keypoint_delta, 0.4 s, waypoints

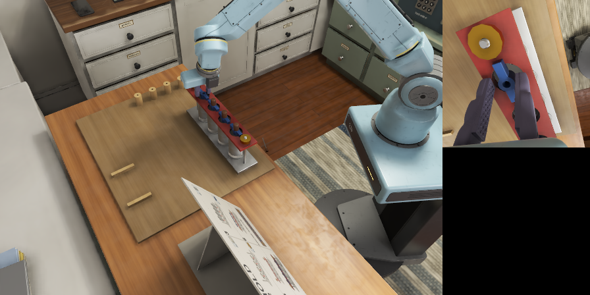R -57 706 827, -11 98 18, 92 3 39, 25. Camera 1703, -1 76 65, 100 2 0

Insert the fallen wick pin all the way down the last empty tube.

R509445530489500500522502496
